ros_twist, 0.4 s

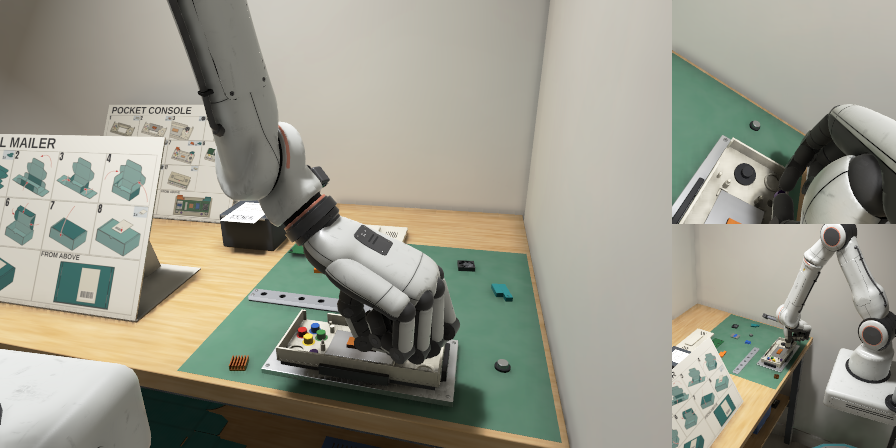R 429 -269 841, 2 -9 -100, -14 -99 8, 0, tips 24 53 154, 26 79 156, 9 62 100, -14 57 89, -30 56 80. Base. Camera -42 -303 1199, 91 21 -36, 21 -98 -4

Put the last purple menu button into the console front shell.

twist: {linear: {x: -0.001, y: -0.002, z: -0.021}, angular: {x: 0.01, y: 0.01, z: -0.01}}
gripper: {position: 0.000}
thumb: {thumb_x: 0.000, thumb_y: 0.000, thumb_z: 0.000}
index: {index_x: 0.000, index_y: 0.000, index_z: 0.000}
middle: {middle_x: 0.000, middle_y: 0.000, middle_z: 0.000}
ring: {ring_x: 0.000, ring_y: 0.000, ring_z: 0.000}
little: {little_x: 0.000, little_y: 0.000, little_z: 0.000}
cmd_vel: {linear: {x: 0.000, y: 0.000}, angular: {z: 0.000}}
